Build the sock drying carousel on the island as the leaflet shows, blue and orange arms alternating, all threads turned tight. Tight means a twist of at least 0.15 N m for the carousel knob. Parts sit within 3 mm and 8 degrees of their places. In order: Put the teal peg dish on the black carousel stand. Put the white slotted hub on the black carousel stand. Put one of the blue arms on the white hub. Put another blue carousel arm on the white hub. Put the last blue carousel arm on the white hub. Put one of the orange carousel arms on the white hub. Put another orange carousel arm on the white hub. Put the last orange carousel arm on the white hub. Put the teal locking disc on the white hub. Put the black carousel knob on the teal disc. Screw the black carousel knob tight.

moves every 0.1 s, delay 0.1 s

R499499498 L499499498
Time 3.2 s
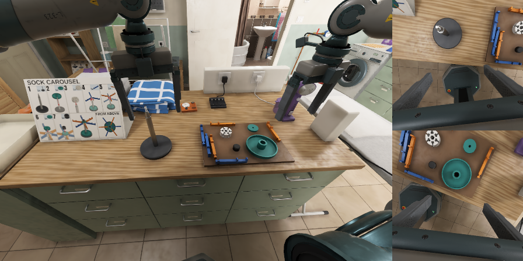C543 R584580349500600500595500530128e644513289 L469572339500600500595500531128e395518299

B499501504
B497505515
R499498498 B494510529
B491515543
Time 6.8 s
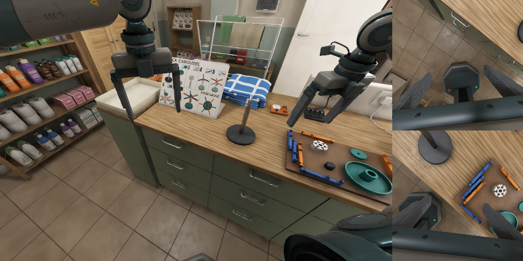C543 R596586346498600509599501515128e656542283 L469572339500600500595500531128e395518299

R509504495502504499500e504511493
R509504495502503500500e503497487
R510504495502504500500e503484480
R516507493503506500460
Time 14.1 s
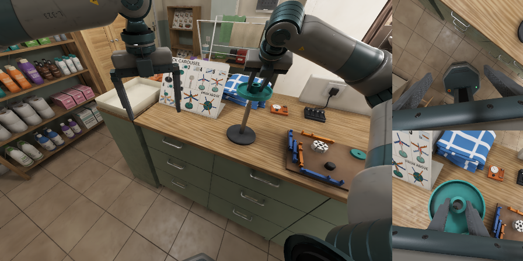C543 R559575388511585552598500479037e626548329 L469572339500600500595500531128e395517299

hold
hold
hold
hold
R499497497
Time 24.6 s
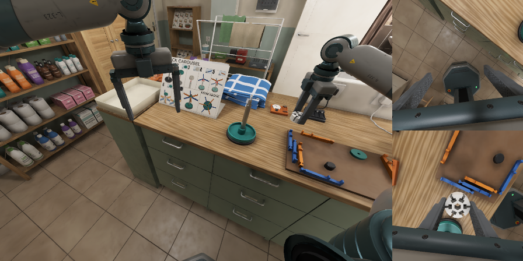C543 R606600374500600500484500401057e648558304 L468572339500600500595500531128e394518299

R431454520500496500500e459473550
R432454520500496500500e457464546
R436456519501496500500e458455538
R448466515501496500500e465460528
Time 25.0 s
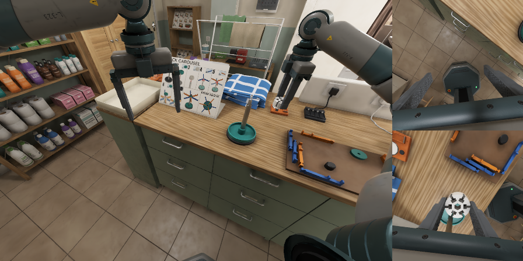C543 R585586381500600499489499401057e635550320 L469572339500600500595500531128e395517299

R461478510e474469518
R477489505e484481510
hold
hold
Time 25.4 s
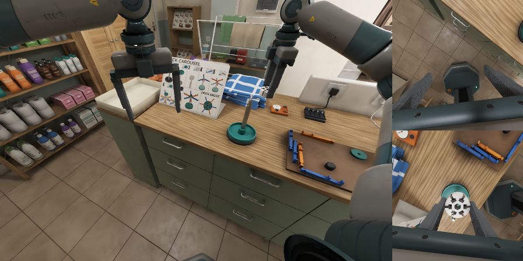C543 R571578385501600500492500400057e627540327 L469572339500600500595500531128e395517299

hold
hold
hold
hold
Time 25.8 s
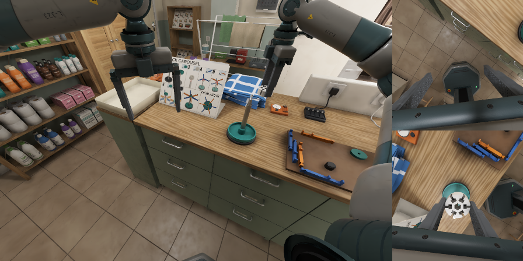C543 R570578385500600500492500400057e626538327 L469572339500600500595500531128e395517299

R487499500e492492505
R475500502e485489510
R466501503e479487514
R464503503
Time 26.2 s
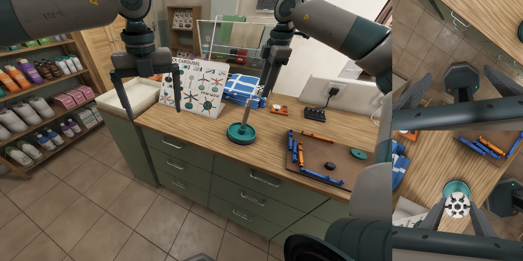C543 R566578386500600500492500400057e624537328 L469572339500600500595500531128e395517299

R473512502
R485522500
R494528499
R499527498
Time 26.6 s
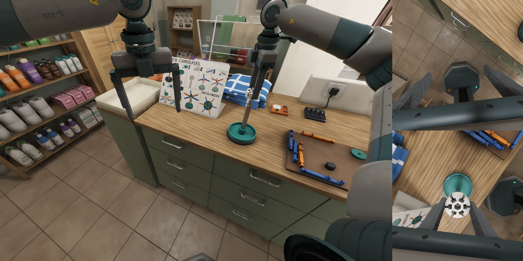C543 R558582387501600500492500400057e620535332 L469572339500600500595500531128e395517299

R499524498
R499520498
R499514498
hold
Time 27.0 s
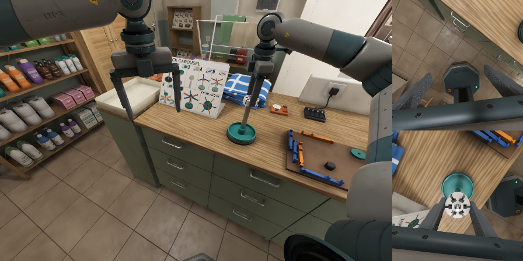C543 R558590387500600500492500400057e621539332 L469572339500600500595500531128e395517299

hold
hold
R499500499500500500513
hold
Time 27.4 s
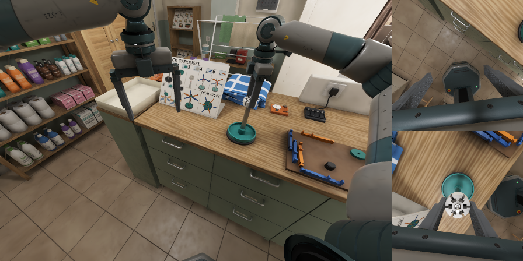C543 R558591387500600500492500400057e621540332 L469572339500600500595500531128e395517299

hold
hold
hold
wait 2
R500485498
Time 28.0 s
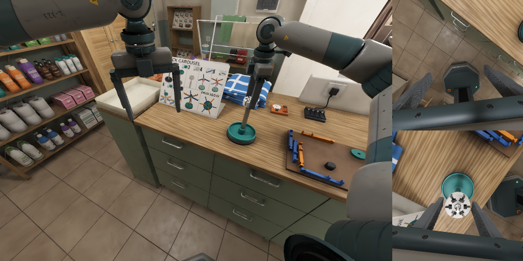C543 R558592387500600500492500400070e621540332 L469572339500600500595500531128e395517299

R502472496
R511460486500502500500
R522460473500504500500
R536479459500507500500e533498470
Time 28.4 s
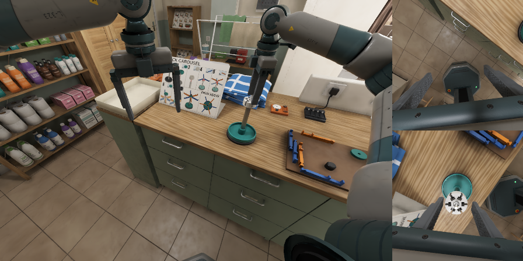C543 R560584385500600500491500400070e621538331 L469572339500600500595500531128e395517298

R546504448500508500460
R551527443499509500460
R552540442499510500460
R551546443499510500486
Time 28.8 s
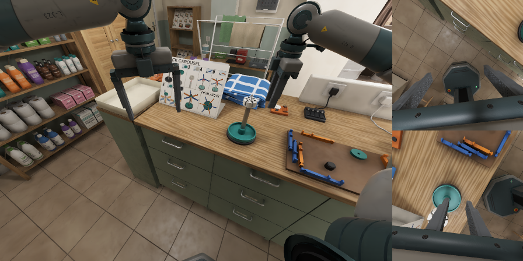C543 R574585370500600501483501402029e634540319 L469572339500600500595500531128e395517299

R549549443499510500500
R549549443499510500500
R550549443499510499500
R550549443499510500500
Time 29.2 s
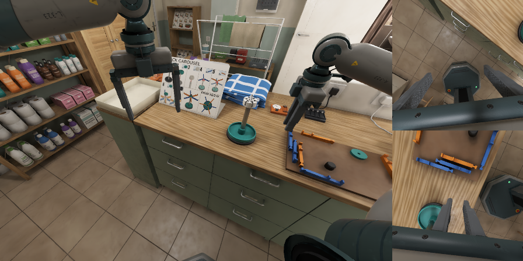C543 R590600353500600500472500404027e650552300 L469572339500600500595500531128e395517299

R550549443500510500500
R549549444500510500500e522529419
R546547446500509500500e516527421
R537542456499507500500e510521436
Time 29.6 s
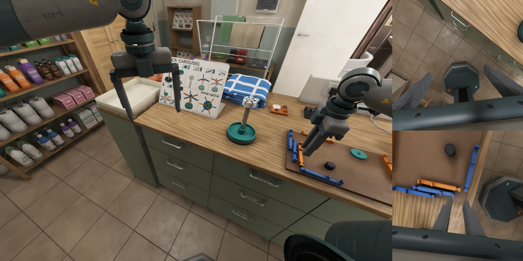C543 R606616336500600500462500408027e660562276 L469572339500600500595500531128e394518299

R526534468499505500500e505515454
R514522482
R506512491
R502504496
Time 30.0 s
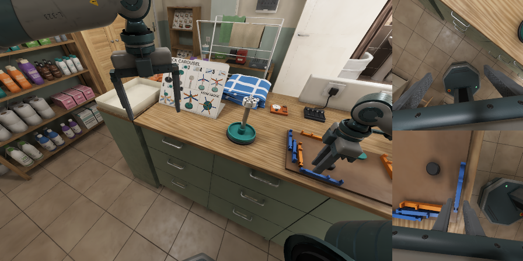C543 R614627327500600500457500410027e662568258 L468572339500600500595500531128e394518299

hold
hold
hold
R499508500
R499518500
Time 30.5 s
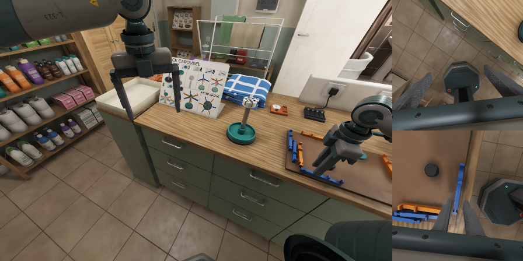C543 R615628327500600500457499410027e663568257 L468572339500600500595500531128e395518299

R499525500
R500525500501501499500
R500518499
hold
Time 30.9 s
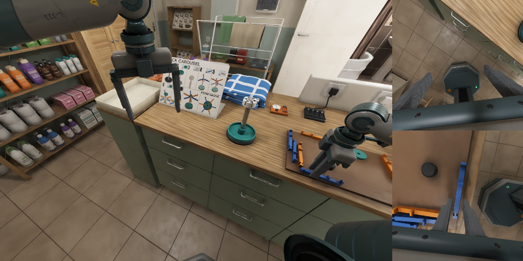C543 R615634327500600499456499410027e663568257 L469572339500600500595500531128e395518299

hold
R499500499500500500473
hold
hold
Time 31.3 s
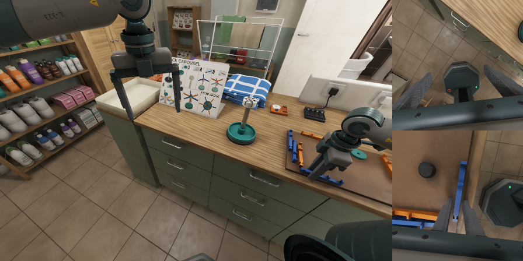C543 R615637327501600500456500410023e663567257 L469572339500600500595500531128e395518299

hold
hold
hold
R500486498
R498472500e500503503
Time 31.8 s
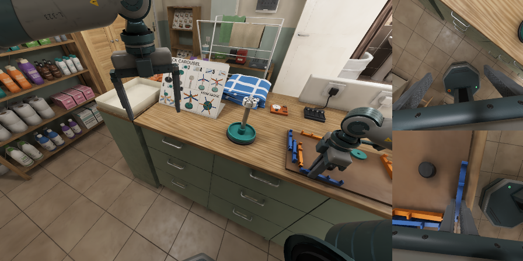C543 R615637327501600500456500410011e663567257 L468572339500600500595500531128e395518299

R490455510e498498521
R480445523e495492543
R468441537
R460442546
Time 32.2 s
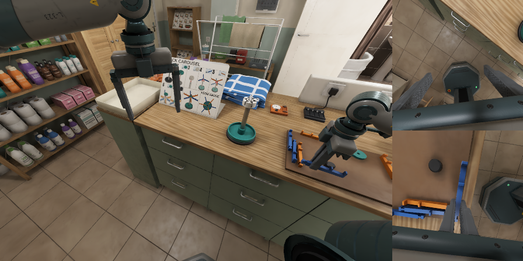C543 R611624331500600500456500410011e662567262 L468572339500600500595500531128e394518300

R456444551
R454445553
R454446554
R453446554
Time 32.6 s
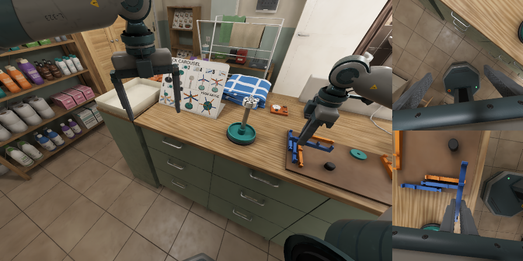C543 R598607347501600499456500410011e657559285 L468572339500600500595500531128e395518299

R453447554
R452449554501499500500e456465565
R451455556e452467562
R451465556e451470556
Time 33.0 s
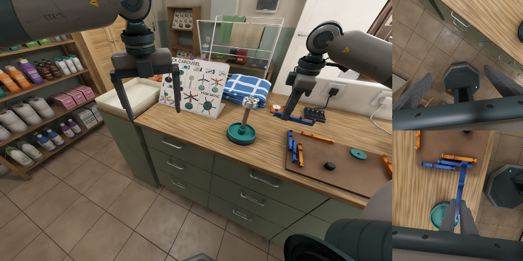C543 R584591364500600499456499410011e645548307 L469572339500600500595500531128e395518299

R458480547e457477545
R468494536
R481501521
hold
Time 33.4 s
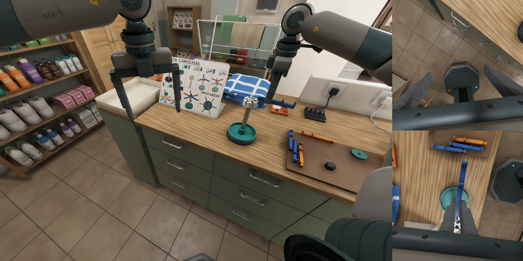C543 R571584379501600499456500410011e632540322 L469572339500600500595500531128e395517299

hold
R499500500
hold
hold
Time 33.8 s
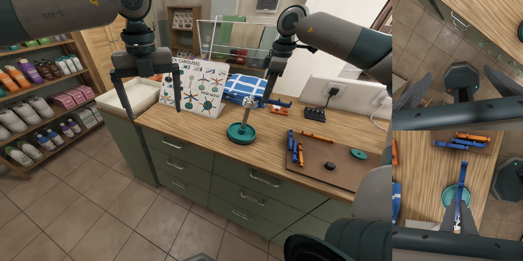C543 R570585381500600500456500410011e630539324 L469572339500600500595500531128e395517299

R499500499
R499501499
R499504498
R500508498
